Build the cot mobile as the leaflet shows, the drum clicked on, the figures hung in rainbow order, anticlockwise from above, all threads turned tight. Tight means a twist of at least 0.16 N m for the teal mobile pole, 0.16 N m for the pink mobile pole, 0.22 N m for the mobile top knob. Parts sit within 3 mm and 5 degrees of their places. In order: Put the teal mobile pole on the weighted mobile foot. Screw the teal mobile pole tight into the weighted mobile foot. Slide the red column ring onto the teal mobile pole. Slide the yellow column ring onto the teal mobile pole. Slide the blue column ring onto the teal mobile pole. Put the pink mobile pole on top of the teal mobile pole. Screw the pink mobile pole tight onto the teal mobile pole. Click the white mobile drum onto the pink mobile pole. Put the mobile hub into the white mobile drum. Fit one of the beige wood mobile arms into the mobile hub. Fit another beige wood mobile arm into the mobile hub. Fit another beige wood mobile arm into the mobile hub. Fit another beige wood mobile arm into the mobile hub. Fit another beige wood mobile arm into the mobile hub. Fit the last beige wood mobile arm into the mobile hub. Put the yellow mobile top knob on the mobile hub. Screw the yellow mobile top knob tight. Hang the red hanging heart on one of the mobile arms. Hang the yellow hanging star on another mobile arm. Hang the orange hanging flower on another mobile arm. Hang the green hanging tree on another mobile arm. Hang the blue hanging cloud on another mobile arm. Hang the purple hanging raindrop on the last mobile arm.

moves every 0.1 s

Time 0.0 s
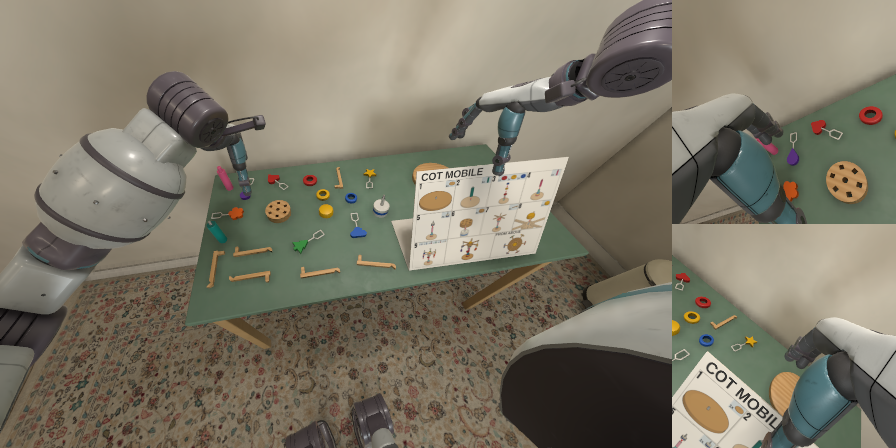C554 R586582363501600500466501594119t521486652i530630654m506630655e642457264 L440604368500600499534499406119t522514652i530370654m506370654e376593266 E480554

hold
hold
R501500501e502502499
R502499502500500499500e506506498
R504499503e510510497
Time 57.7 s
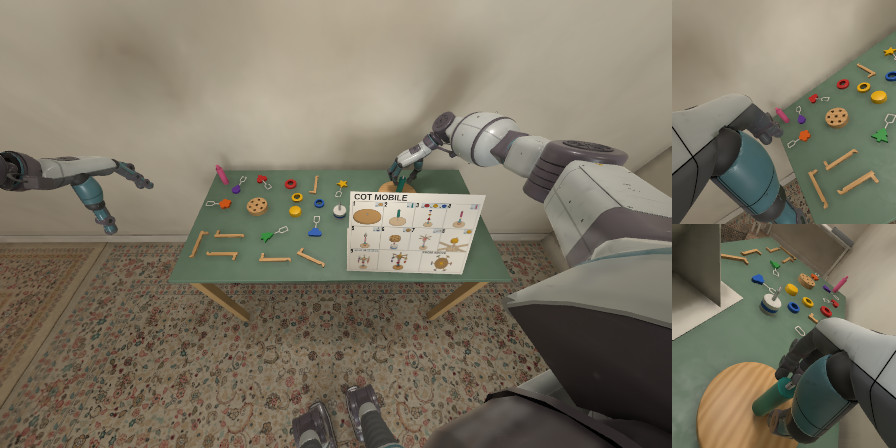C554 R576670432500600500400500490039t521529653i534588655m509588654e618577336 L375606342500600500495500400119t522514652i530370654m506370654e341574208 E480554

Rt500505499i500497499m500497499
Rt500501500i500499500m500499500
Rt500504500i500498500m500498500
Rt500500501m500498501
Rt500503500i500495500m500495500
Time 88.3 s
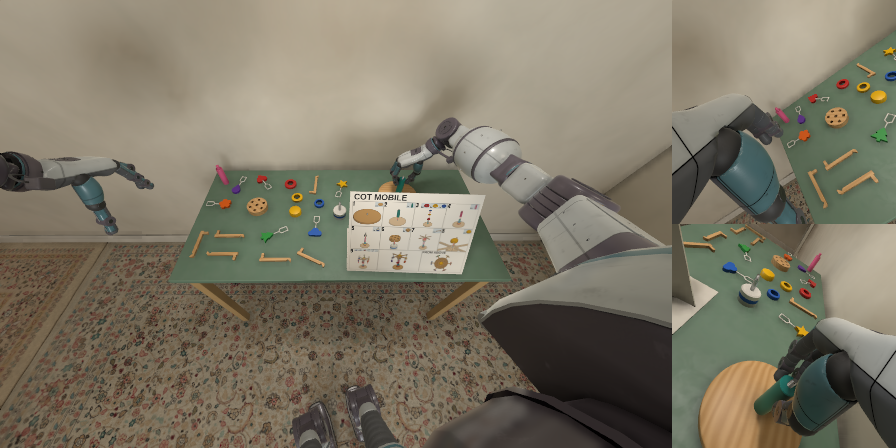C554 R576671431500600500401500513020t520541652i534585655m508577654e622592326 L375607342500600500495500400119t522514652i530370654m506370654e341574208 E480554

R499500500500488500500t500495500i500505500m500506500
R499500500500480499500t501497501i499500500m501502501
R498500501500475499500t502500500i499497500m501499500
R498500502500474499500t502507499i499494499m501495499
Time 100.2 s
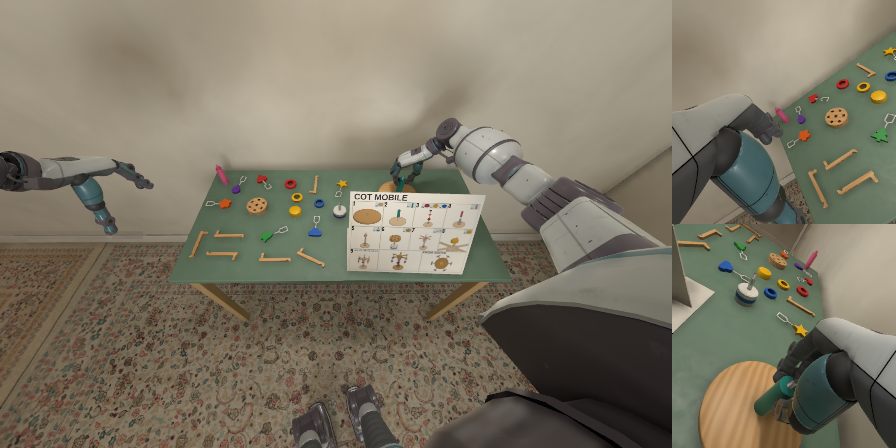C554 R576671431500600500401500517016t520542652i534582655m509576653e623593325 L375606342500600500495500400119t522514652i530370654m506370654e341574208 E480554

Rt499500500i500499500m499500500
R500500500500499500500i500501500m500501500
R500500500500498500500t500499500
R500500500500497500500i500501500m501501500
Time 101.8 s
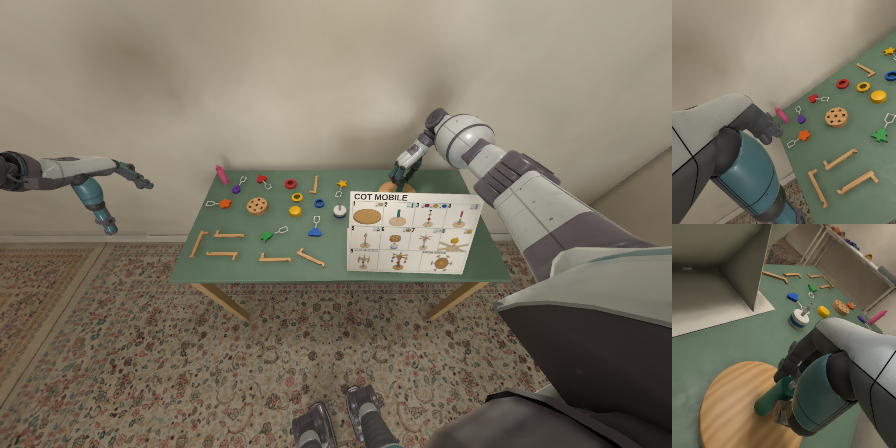C554 R576671432500600500409500459020t522541652i534583655m509580653e600589341 L375606342500600500495500400119t522514652i530370654m506370654e341574208 E480554

Rt500502500i500496499m500501500
R500500500500503500500t501506499i499494499m500498500
R500500500500507500500t501508498
R501500500500514500500t501508498i499493499m500497500e525503486
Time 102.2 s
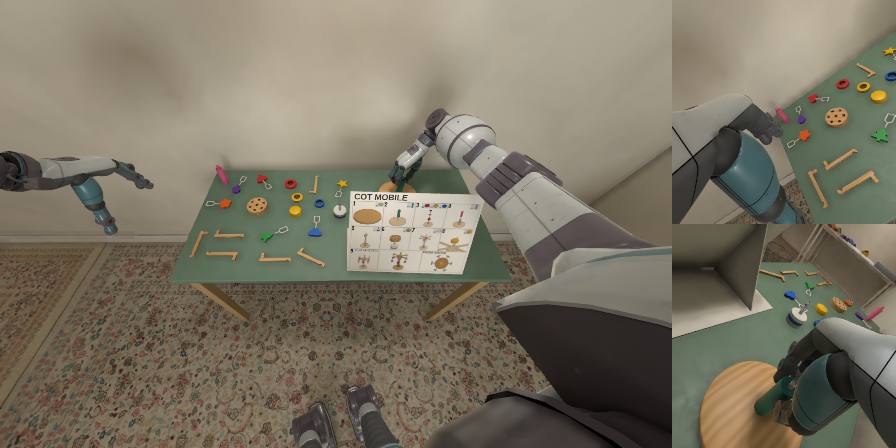C554 R576671432501600500407500463020t521541652i534582655m509579653e602589340 L375606342500600500495500400119t522514652i530370654m506370654e341574208 E480554

R501500500501521500500t501510497i499492498m500496499
R502500499501525500500t502512497i499490498m500496499
R501499499500525501500t502514496i498489497m500495498
R501499500500519501500t503517495i498488497m500494498
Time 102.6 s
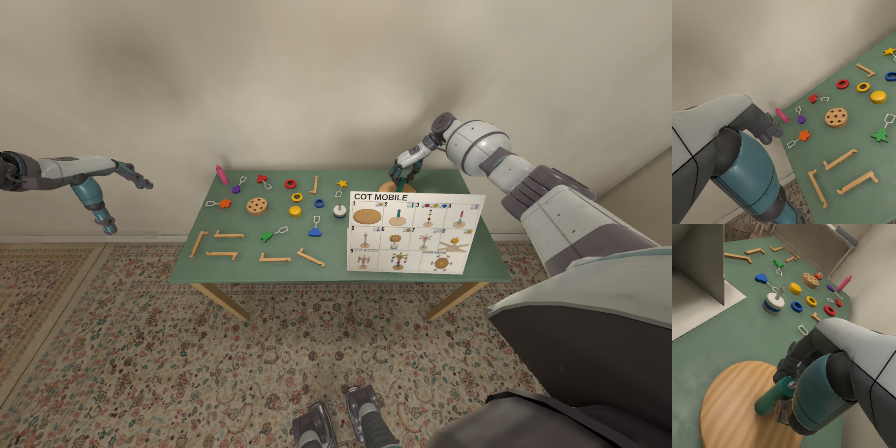C554 R576671431501600500400501493018t521541652i534581655m509578653e615591332 L375606341500600500495500400119t522514652i530370654m506370654e341574208 E480554

R501500500501513501500t504520493i498487496m499493497
R500500500501510501500t504522493i498486496m499492497
R500499500500509501500t503519494i498487496m500494498
R500499500500509500500t503514496i498489497m500498499
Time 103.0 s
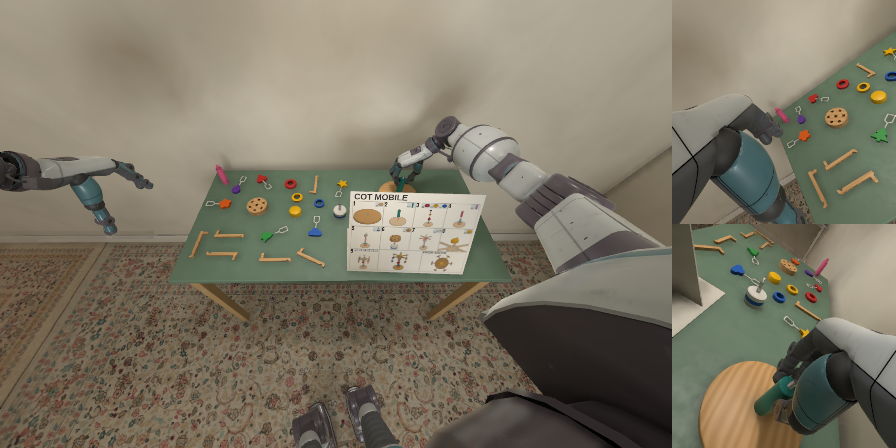C554 R576671431500600500400500509016t521542652i535581655m508576653e621592327 L375606341500600500495500400119t522514652i530370654m506370654e341574208 E480554

R500499500501508500500
R500499500501505500500
hold
hold
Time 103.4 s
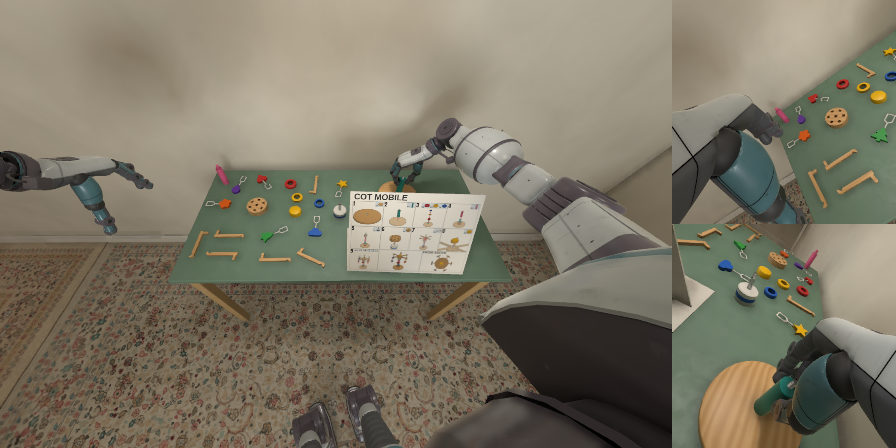C554 R576671431501600500401500517017t521542652i535581655m508577653e624592325 L375606341500600500495500400119t522514652i530370654m506370654e341574208 E480554

hold
R500500500500501500500t504516495i497488496m500497499
Rt504518494i497487496m500496499
R500500500500502500500t504521492i497486495m500495498
R500500500500503500500t503514495i498488496m500498499
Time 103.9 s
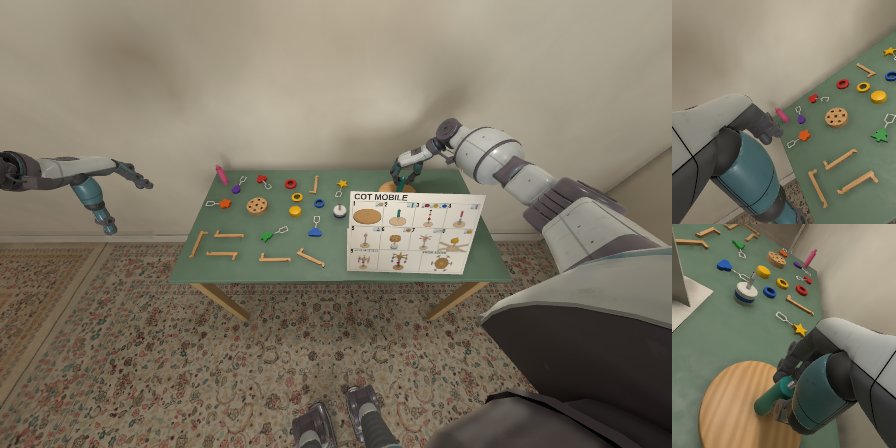C554 R576671431501600500402500518017t521542652i534582655m508576653e624592324 L375606341500600500495500400119t522514652i530370654m506370654e341574208 E480554

R500499500500510500500
R500499499500516500500
R501499499500513501500i497489497
hold
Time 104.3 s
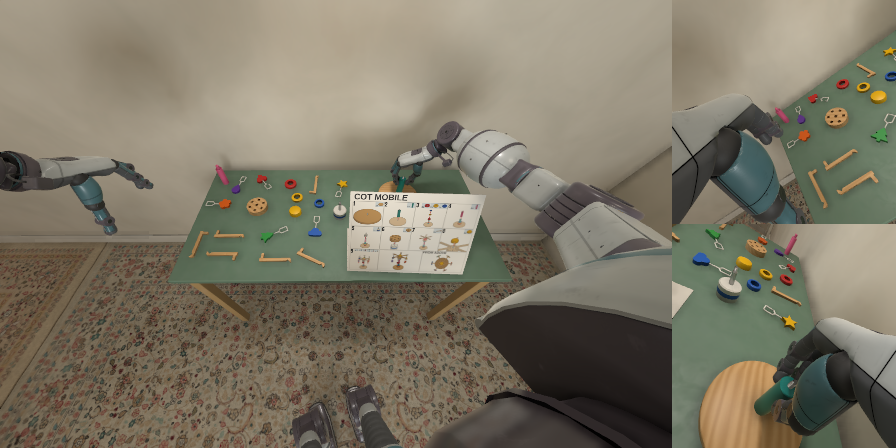C554 R576671431500600500406500533017t521542652i534582655m508577653e629592321 L375606341500600500495500400119t522514652i530370654m506370654e341574208 E480554

R500499500500501500500t504517495i497487496m500497499
Rt504514496i498488497m501498500
hold
hold
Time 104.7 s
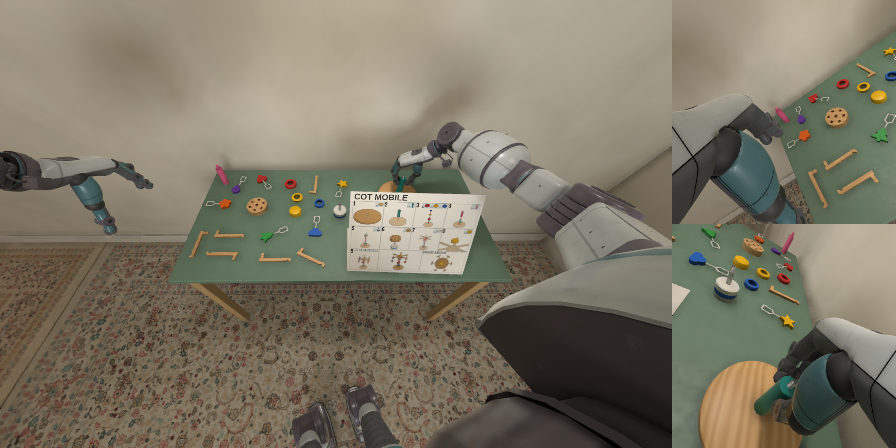C554 R576671431501600500406501534017t522542652i534582655m509577653e629592320 L375606341500600500495500400119t522514652i530370654m506370654e341574208 E480554

R500500499500511500500
R500500498500521500500e519491486
R500499498500518500500
Rt503517495i498486496m500497499
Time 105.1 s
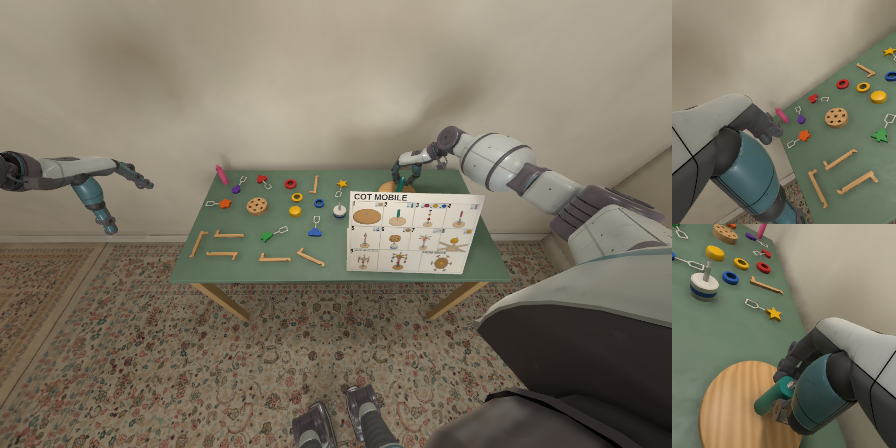C554 R576671431501600500414501552017t522542652i534582655m509577653e634590317 L375606342500600500495500400119t522514652i530370654m506370654e341574208 E480554

R500500499t503519494i497485496m500496498
Rt503516495i498486496m500497499
Rt503515495i498487496m500498499
R500500499500506500500t503514495
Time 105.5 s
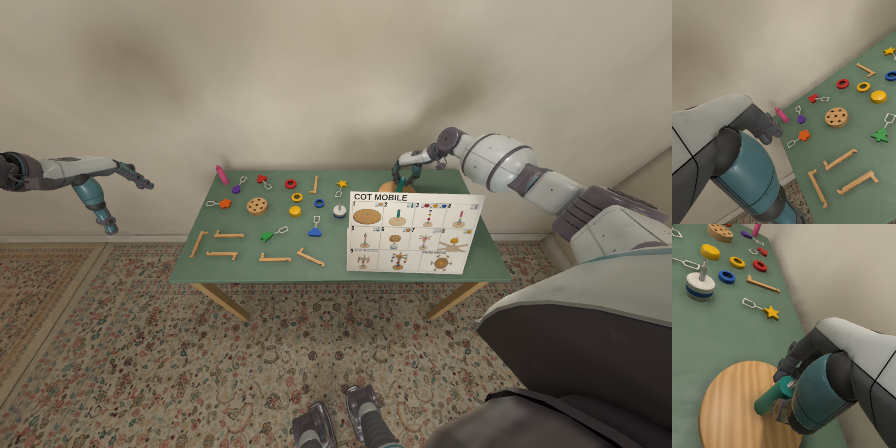C554 R576671430500600500415500553017t522542652i534582655m509577653e634590317 L375607342500600500495500400119t522514652i530370654m506370654e341574208 E480554

R500500499500516500500t503515495
R500499499500519500500t504518494i497486496m500496499
R500499499t504520493i497485495m500495498
Rt504521493i497484495
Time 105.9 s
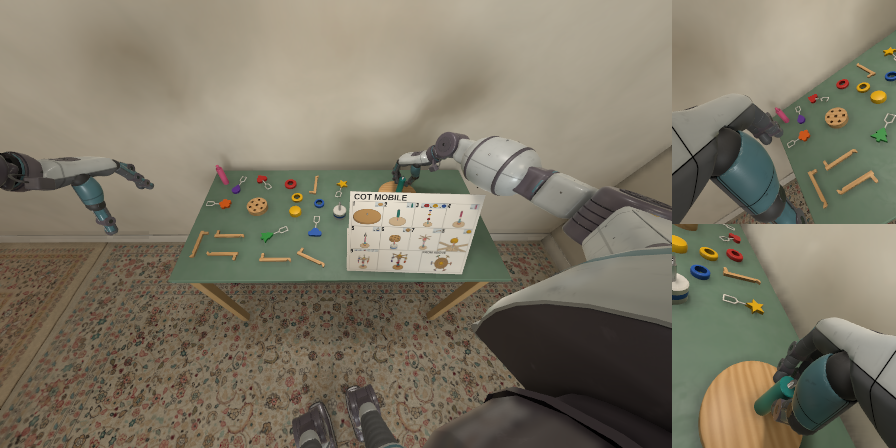C554 R576671430500600500427500568017t522542652i534582655m509577653e638588314 L375606342500600500495500400119t522514652i530370654m506370654e341574208 E480554

hold
Rt504515495i497487496m500498499
R500499499500502500500t504514496i498488497
R500499499500510500500m500499500
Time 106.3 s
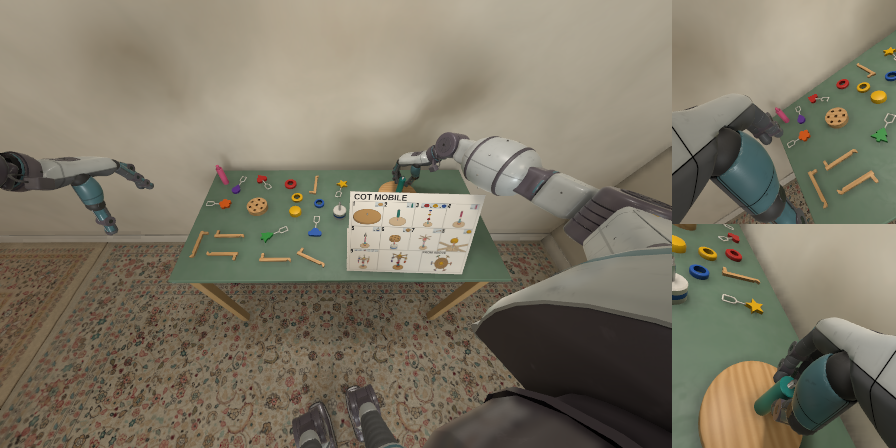C554 R576671430500600500427500569017t522542652i534582655m509577653e638588314 L375606342500600500495500400119t522514652i530370654m506370654e341574208 E480554

R499499499500517500500
R499499499501513500500t504517495i497486496m500497499
R499499499501506500500t504519493i497485495m500496498
Rt504517494
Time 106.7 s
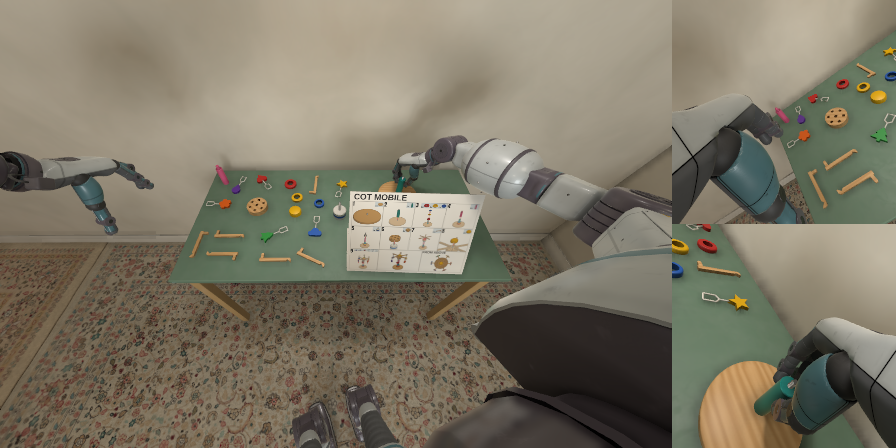C554 R576671430500600500439500579017t522542652i534582655m508577653e640586312 L375606342500600500495500400119t522514652i530370654m506370654e341574208 E480554

R500499500t504515495i498487496m500498499
R500499500t504518494i498486496m500497499
R500499500500499500500t502509497i499493498m500498499
R500499500500497500500t499500500i499500500m500499500
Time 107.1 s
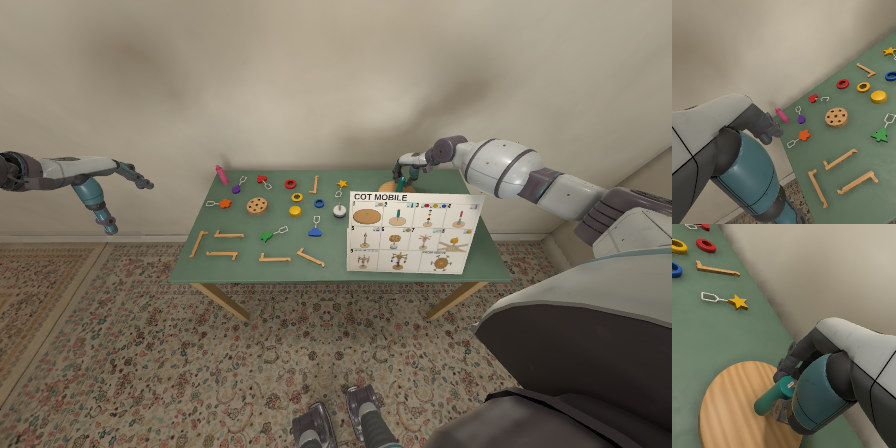C554 R576671430500600500439500579017t522542652i534582655m508577653e640586312 L375606342500600500495500400119t522514652i530370654m506370654e341574208 E480554

R500499500500496500500t500499500m500501500
R499499501500497500500i500501500
R499500501500498500500t500499500m500502500
R500500501500498500500i500501500
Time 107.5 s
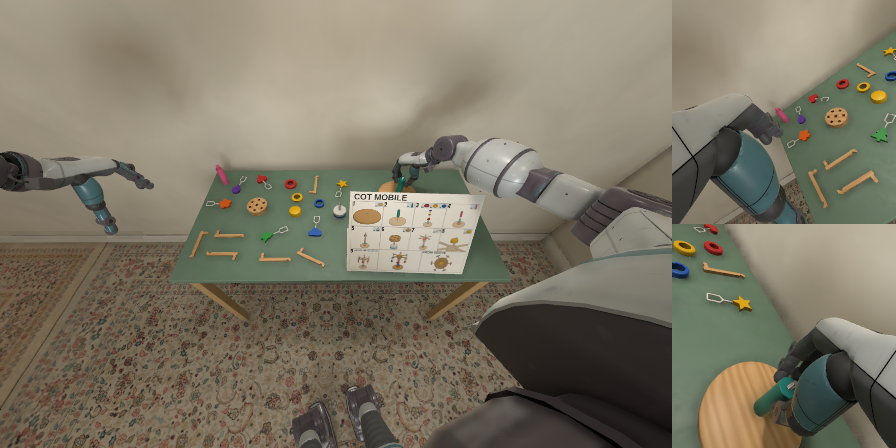C554 R576671430500600500436500577021t522539653i534583655m508578653e639587313 L375606342500600500495500400119t522514652i530370654m506370654e341574208 E480554

Rt500496500i500504500m500506500
Rt500492500i500503500m500506501
Rt500492500i500501500m501505501
Rt500496500
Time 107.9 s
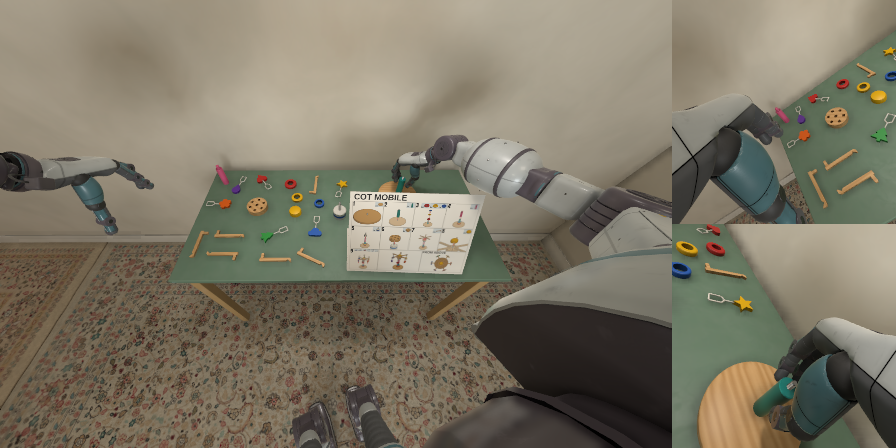C554 R576671430500600500435500576031t521534653i534586655m508584653e639587313 L375606342500600500495500400119t522514652i530370654m506370654e341574208 E480554

Ri500499500
hold
R500500500500499500500
R500500500500496500500
R500500500499486500500
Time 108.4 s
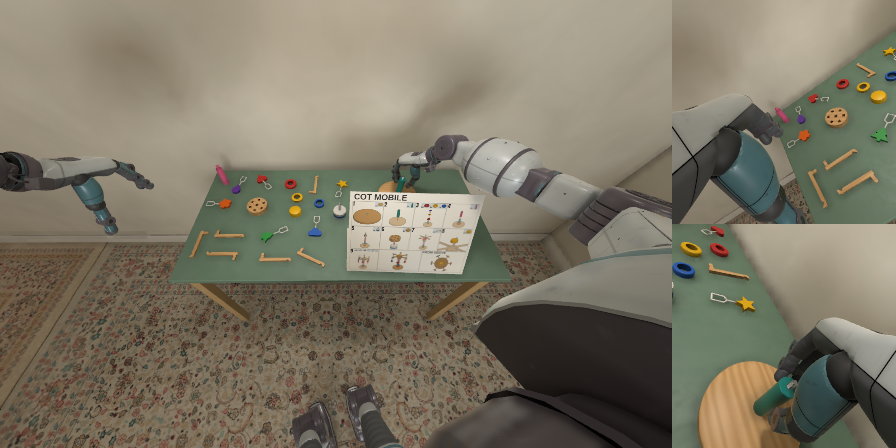C554 R576671430500600500432500573034t521531653i534586655m509585654e639587313 L375606342500600500495500400119t522514652i530370654m506370654e341574208 E480554

R500500501499476500500
R500500502500467500500
R499500502500462500500
R499500502500458500500t500501501i500496500m500498501
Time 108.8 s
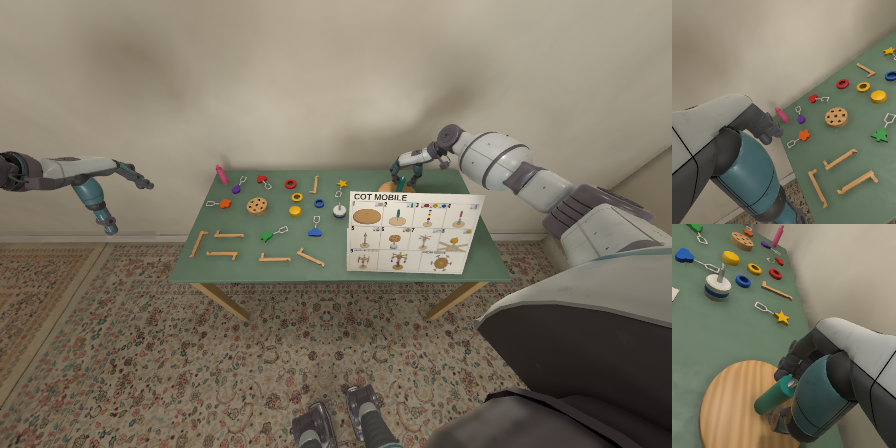C554 R576671431500600501406500534033t521531653i534585655m509585654e631591319 L375606342500600500495500400119t522514652i530370654m506370654e341574208 E480554

R498500503500454500500t500504501i500493500m500496501e451501541
R498500502499452500500i500498499m500496500
R498500502499453499500t500505500m500495500
R498500502499461499500t500502499i499496499m500499499
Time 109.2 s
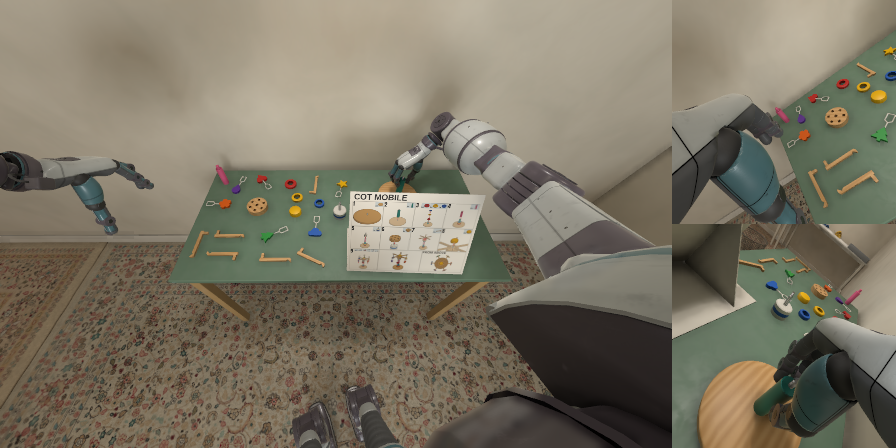C554 R576671432499600501404499471025t521536654i534583654m509580655e610591335 L375606342500600500495500400119t522514652i530370654m506370654e341574208 E480554

R499499501499477498500t500505498i499493499m500498499
Rt501508498i499492499m500497499
Rt501509498i499492499m500496499
Ri499492498
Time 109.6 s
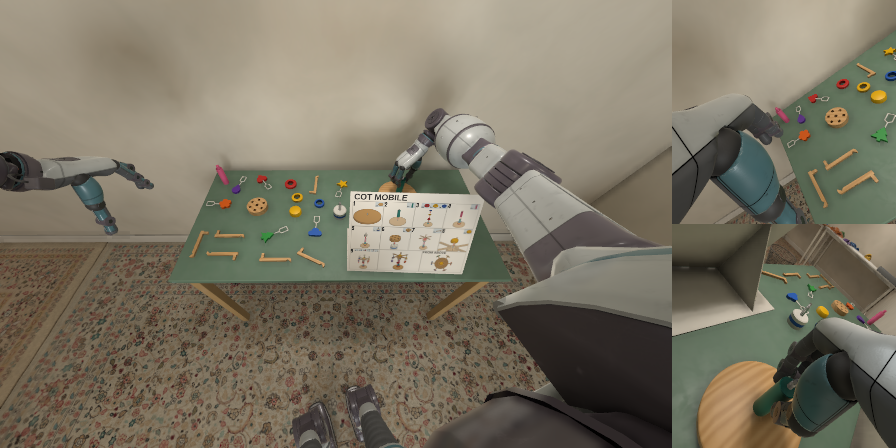C554 R575671432500600500409500459019t521540652i534581655m509577653e600588341 L375606342500600500495500400119t522514652i530370654m506370654e341574208 E480554

R501500500t501509498i499490498m500497499
R501500500500502499500t502517495i498486496m499493497
R501499499500506500500t503521493i498484496m499491497
R502500499500514500500t502519494i498485496m499494498
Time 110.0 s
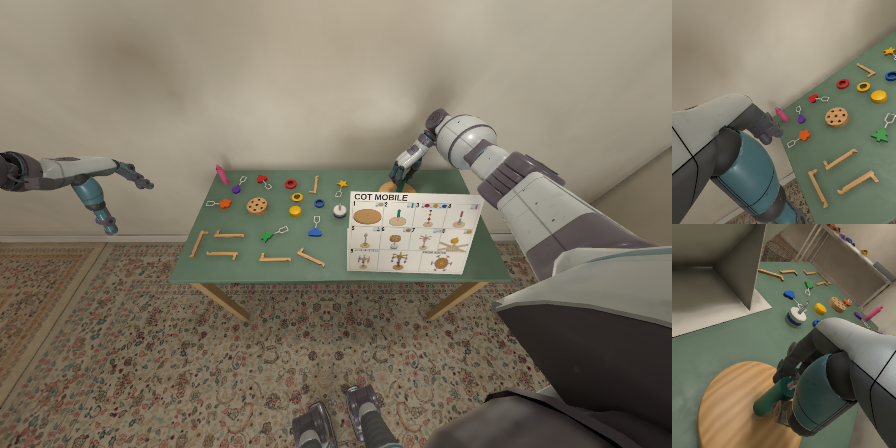C554 R576671432500600500408500462017t521540652i534580655m509575653e602589340 L375607342500600500495500400119t522514652i530370654m506370654e341574208 E480554

R502500499500522500500t503521492i498484495m500494497
R503500498500528500500t504521493m500495498e541507473
R502500498500530500500t505523493i496483495m500493498
R502499498500530500500
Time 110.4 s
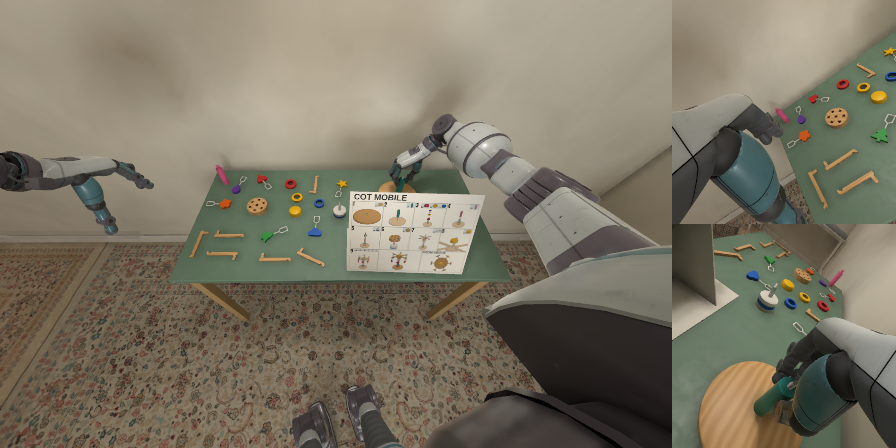C554 R575671432501600500400501501015t519541652i535580655m508574653e616592331 L375606342500600500495500400119t522514652i530370654m506370654e341574208 E480554

R502499498500529501500
R501499499501520501500
hold
Rt507522492i497481494m500493497
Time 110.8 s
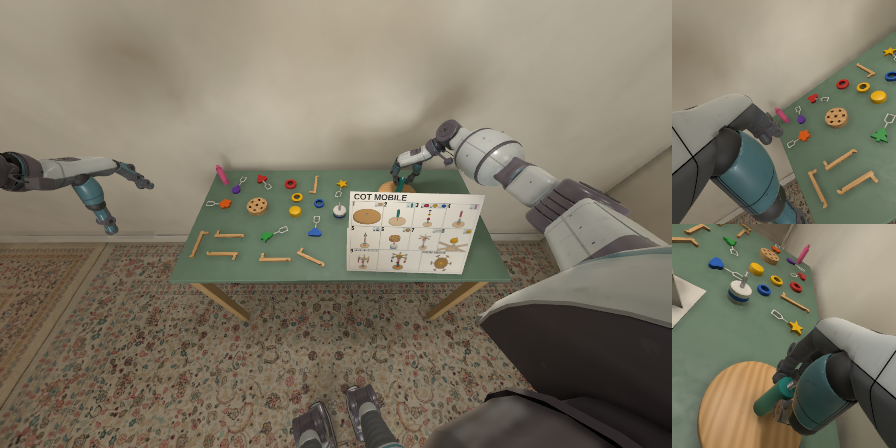C554 R576671431500600500403500523016t519541652i534580656m508574653e625592324 L375607342500600500495500400119t522514652i530370654m506370654e341574208 E480554

R500499499500501500500
Rt506518494i497484495m500495498
Rt506516494i497485495m500496498
R500500499500503500500t506520493i497483494m500494497
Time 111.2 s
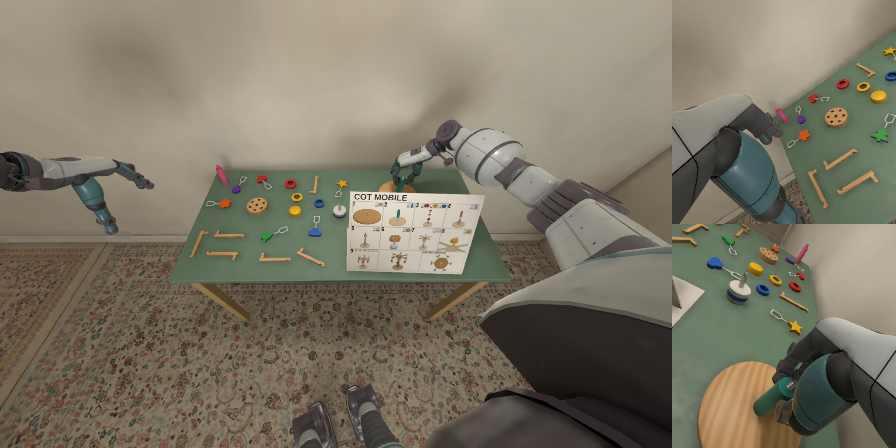C554 R576671431500600500403500524016t520541652i535580655m508574653e625592323 L375607342500600500495500400119t522514652i530370654m506370654e341574208 E480554

R501500499500511500500t507523492i496482494m500493497
R501499499500516500500e517495489
Rm500494498
R500499500500504500500
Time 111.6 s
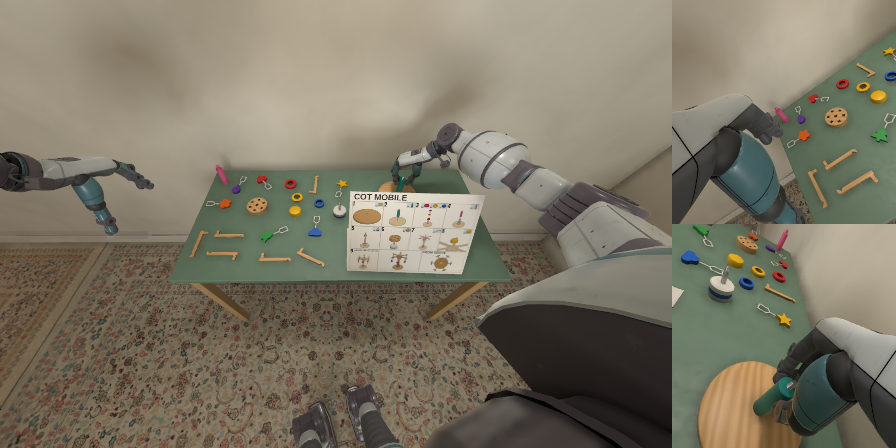C554 R576671431500600500407500538016t520541652i534580655m508573653e630591320 L375606342500600500495500400119t522514652i530370654m506370654e341574208 E480554

R500499500
Rt506522492m500495498
R500499499500501500500t505516495i498485495m500499499
R501499499500509500500
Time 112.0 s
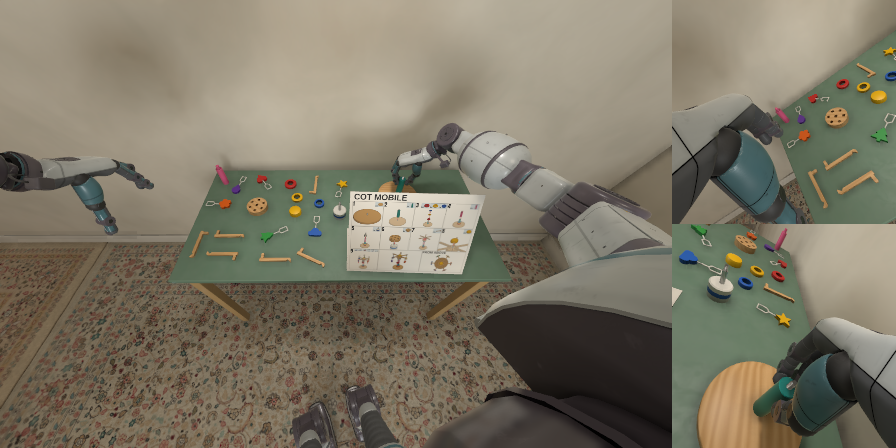C554 R576671431500600500408500540016t521540652i534580655m508573653e630591320 L375607342500600500495500400119t522514652i530370654m506370654e341574208 E480554

R501500499500519500500t505518495m500498499
R500499498500518500500t506520494i497483495m500496499
Rt506522492i496482494m500495498
Rt506523492i496480494m500494498
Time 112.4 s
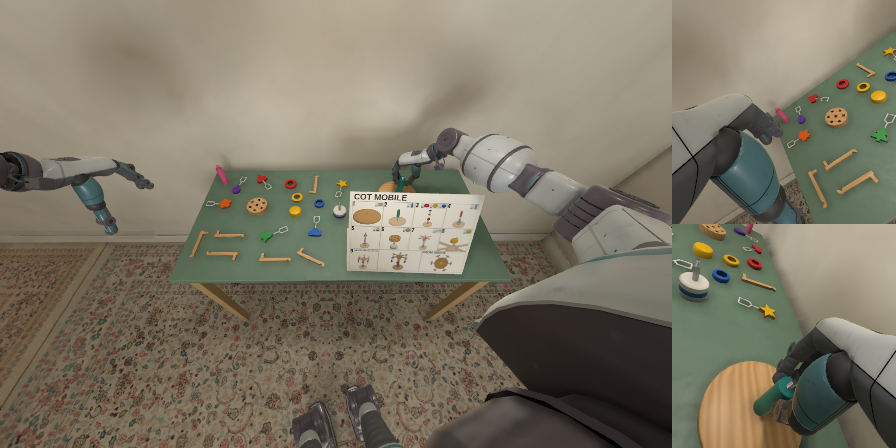C554 R576671431500600500417500556016t521541652i535581655m508574653e634590317 L375606342500600500495500400119t522514652i530370654m506370654e341574208 E480554

hold
R499499500500500500500t506521493i497481494m500495498
R500500499500505500500t506517495i497483495m500498499
R500500499500515500500t506519493i497482494m500497498
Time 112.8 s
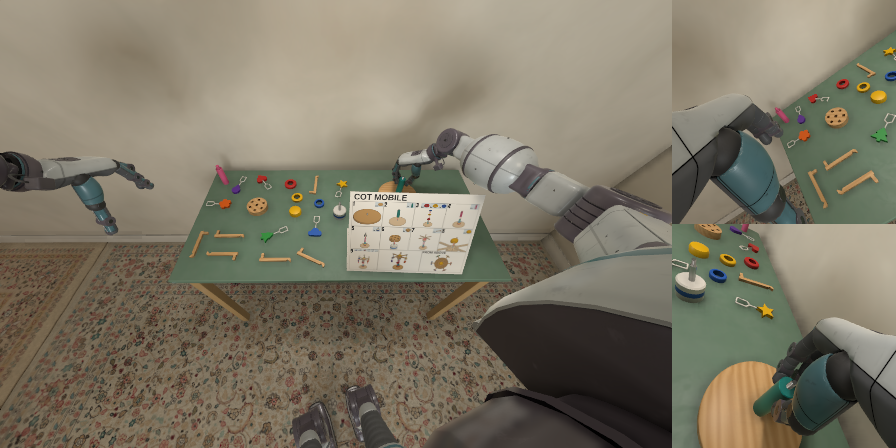C554 R576671431500600500420500560016t521541653i535580656m508573653e635589316 L375607342500600500495500400119t522514652i530370654m506370654e341574208 E480554

R500500499500519500500t506522492i496481494m500495498
R500499499500513500500t506523492
hold
Ri497480493
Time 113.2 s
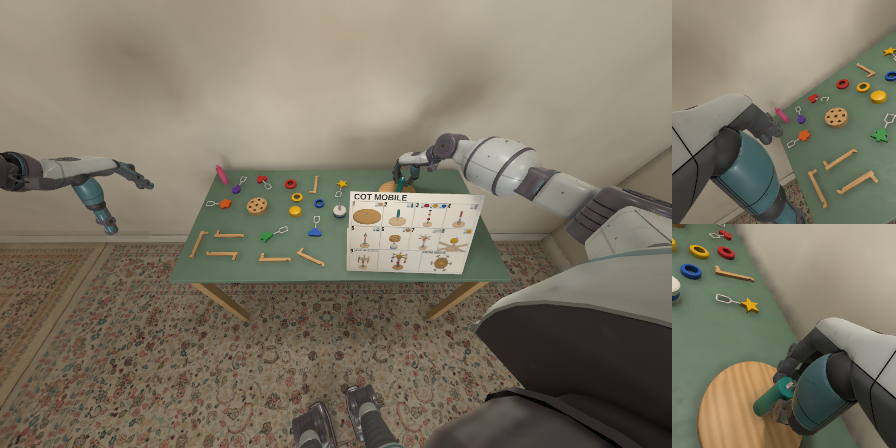C554 R576671431500600500430500571016t521541652i534580656m508573653e638588314 L375606342500600500495500400119t522514652i530370654m506370654e341574208 E480554

Rt506522493i497481494m500496499
R499499500500501500500t505516495i497484495m501499500
R499500499500509500500
R500500499500518500500t505518495i497483495
R499499499500517500500t506520493i497482494m500497498
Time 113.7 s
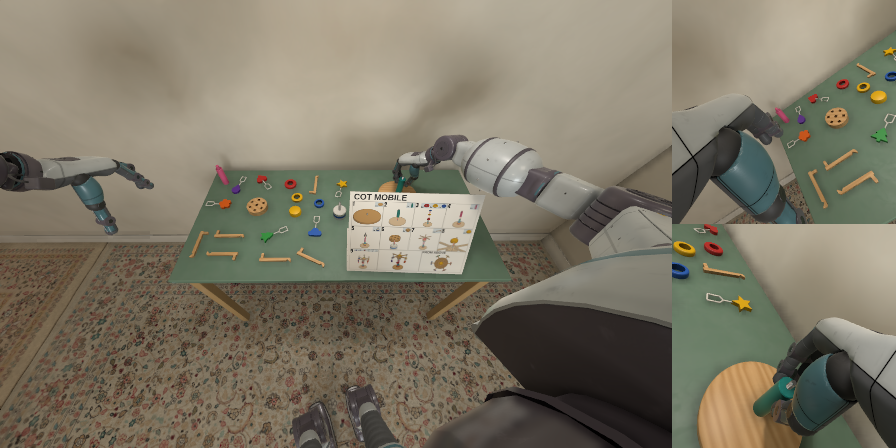C554 R576671431500600500439500579016t521540653i534580655m509573653e640587313 L375606342500600500495500400119t522514652i530370654m506370654e341574208 E480554

Rt506523492i497481494m500496498
Rt506520493i497482494m500497498
Rt507522492m500495498
Rt507524491i496481493
Rt504515496i497488497m500497499
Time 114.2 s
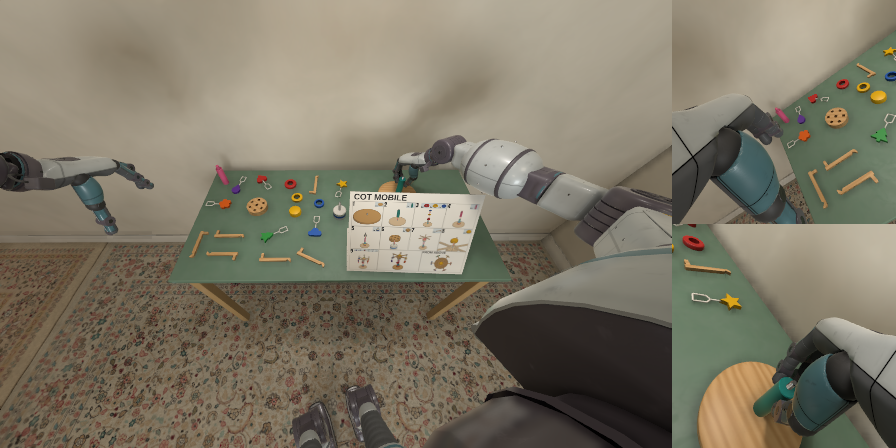C554 R576671430500600500445500583016t520540652i534580655m509573653e640586312 L375606342500600500495500400119t522514652i530370654m506370654e341574208 E480554

R500499500500498500500t501502500i500498500m500499500
R500499500500497500500t500499500i500501500m500501500e500497502
R500500500500497500500e500497502
R500500499500497500500t500500499i500501500m500502500
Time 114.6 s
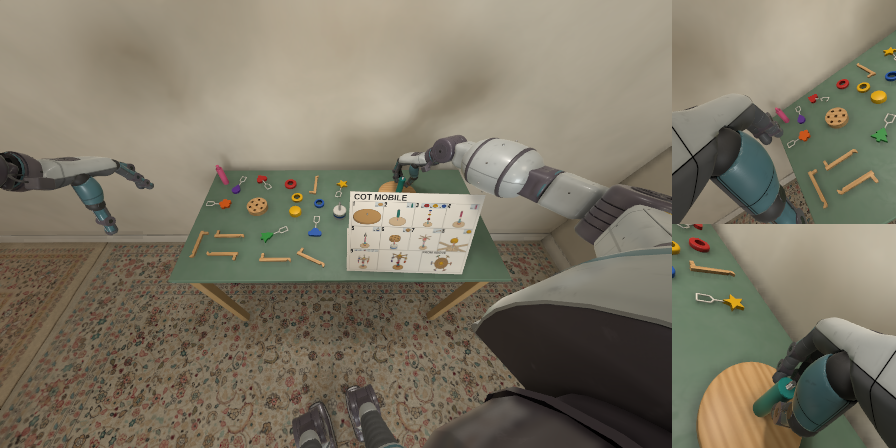C554 R576671430500600500442500581020t520538653i535582656m509574653e640585313 L375606342500600500495500400119t522514652i530370654m506370654e341574208 E480554

Rt500499500i500501500m500502500
R500500499500498500500t500496500i500504500m500505500
Rt501492500i499506499m500510500
Rt501494500i499503499m501511501
